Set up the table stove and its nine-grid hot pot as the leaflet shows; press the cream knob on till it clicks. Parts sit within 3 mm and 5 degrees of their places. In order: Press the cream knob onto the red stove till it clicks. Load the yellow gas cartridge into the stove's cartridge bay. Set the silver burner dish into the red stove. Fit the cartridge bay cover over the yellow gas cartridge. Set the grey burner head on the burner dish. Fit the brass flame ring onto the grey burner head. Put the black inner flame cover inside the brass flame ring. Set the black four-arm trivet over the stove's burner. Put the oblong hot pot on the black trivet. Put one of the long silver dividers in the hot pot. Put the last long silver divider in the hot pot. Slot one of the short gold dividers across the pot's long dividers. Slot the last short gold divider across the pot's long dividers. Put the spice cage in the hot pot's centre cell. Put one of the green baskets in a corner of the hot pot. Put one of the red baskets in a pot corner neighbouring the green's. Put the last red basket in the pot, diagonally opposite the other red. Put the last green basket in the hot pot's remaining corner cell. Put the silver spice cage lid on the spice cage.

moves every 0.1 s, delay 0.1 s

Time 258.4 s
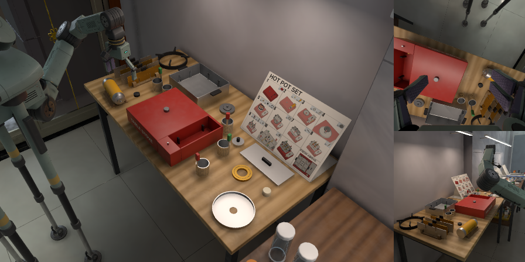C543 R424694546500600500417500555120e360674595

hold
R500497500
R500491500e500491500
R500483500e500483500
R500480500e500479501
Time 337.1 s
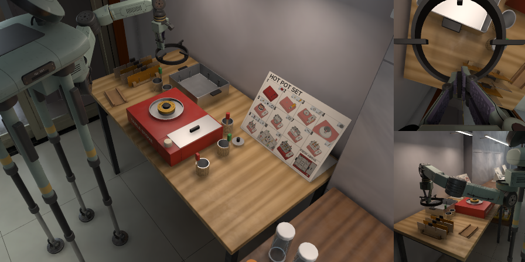C543 R455723659499600502442501419007e369681637

R511498435498522499500
R511499434498523500500
R511499433498523500500
R511498434498522499500
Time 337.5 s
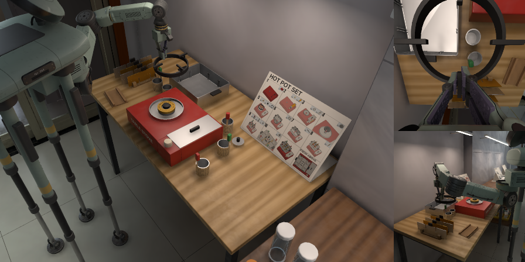C543 R459723633499600501419500441007e371680637

R511498435498522499500
R511499435498523500500
R511499433498523500500
R510499435498522499500
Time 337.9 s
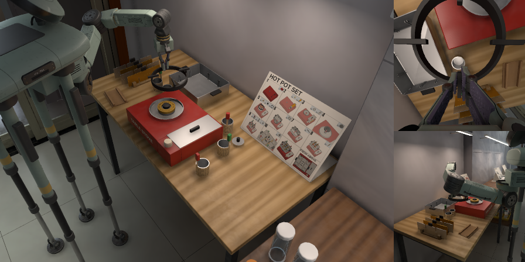C543 R463723606499600502405500470007e380678636

R510501437498522499500
R509507441498520500500
R509513448498518500500
R506518463498513500500
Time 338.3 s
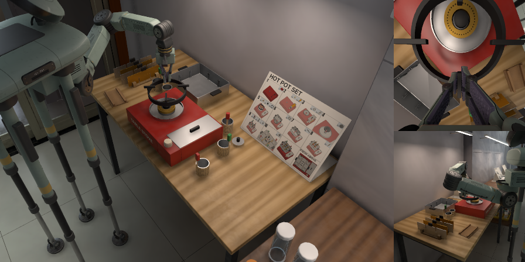C543 R467724581499600502400499500007e395677633

R503518480498507500500
R501512491
R501505498
hold
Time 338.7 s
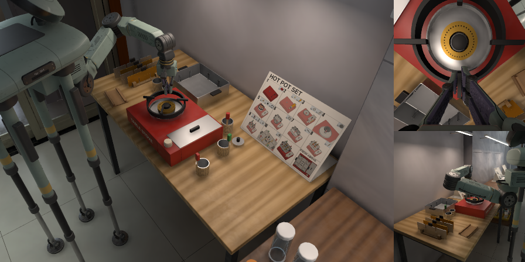C543 R469732570500600501401499513007e403680631

hold
hold
R500504500496500501500
R499510500493501503500
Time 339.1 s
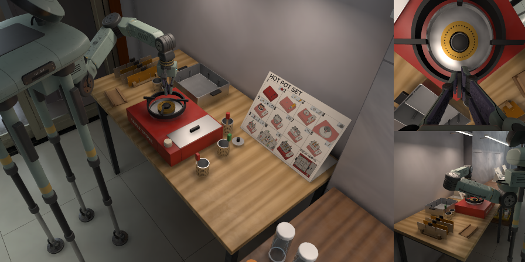C543 R469732570500600501401500513007e403680631

R499513500
R500512500
R500510499
R500508500
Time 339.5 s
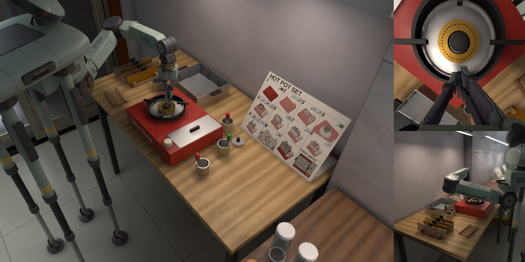C543 R469738570497600496401498514007e403685633

R500504500498500500500
hold
hold
R499500500500500500510
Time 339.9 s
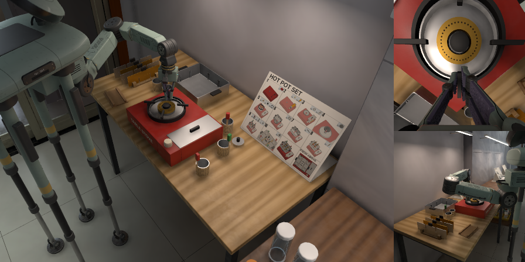C543 R469740570497600495401498514007e403686633

R499500500500500500506
hold
R500500500
R500499500
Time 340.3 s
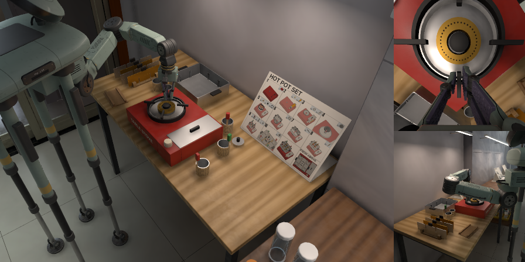C543 R469739570497600495401498514013e403686633

R500489500
R500478500
R501469502500499500500
R502468504500497500511
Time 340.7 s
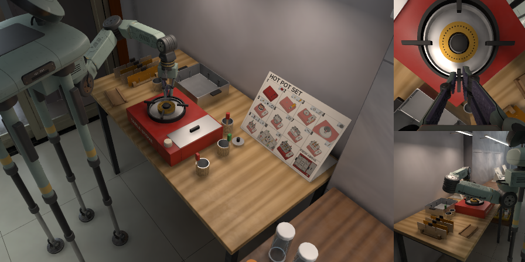C543 R469734570497600495401498514013e403684632

R505472511501493500500
R507481518501489500500
R511496528501483500500
R514510536501478500500
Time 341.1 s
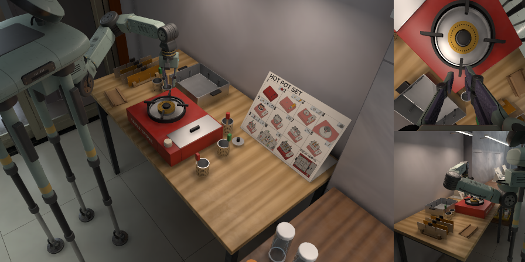C543 R471724575498600495400498502024e401679631

R518521545502472500500
R520527548502470499500
R521532550503469499500
R518533546502471499500
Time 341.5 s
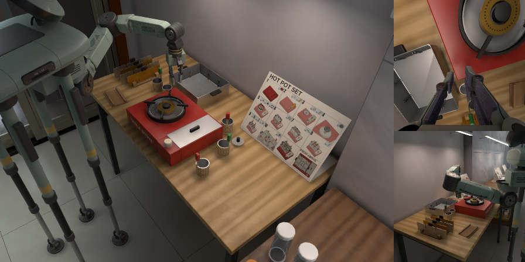C543 R478732594500600497407498464024e397680633

R514530535502478499500
R509525522502486499500
R504515509501494500500
R502507503501498500500
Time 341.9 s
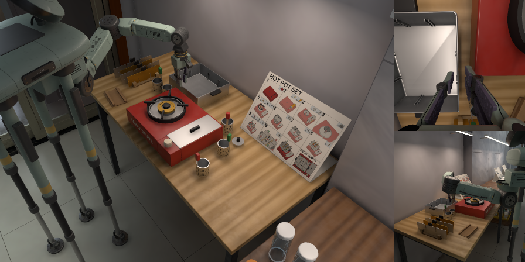C543 R483744606500600499420500439024e397684635

hold
hold
hold
R500509500
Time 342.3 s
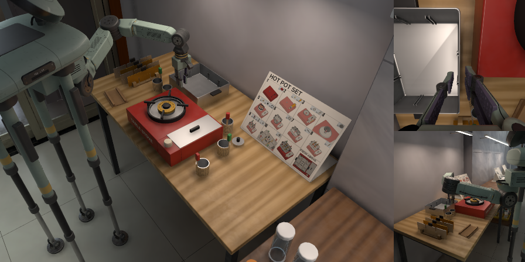C543 R484745607500600500421500439024e397685635

R499518500
R499525500
R500524500
R500521500
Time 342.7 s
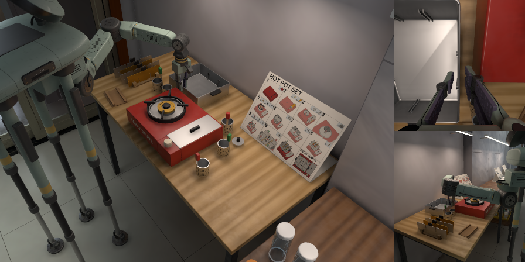C543 R483752607500600500421500439024e397688635

R500515499
R500509500
hold
hold
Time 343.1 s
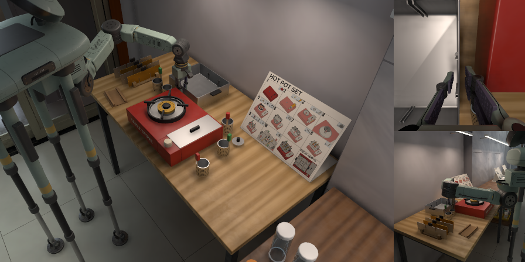C543 R483757607500600500421500439024e398691636

R500499500500500500476
hold
hold
hold
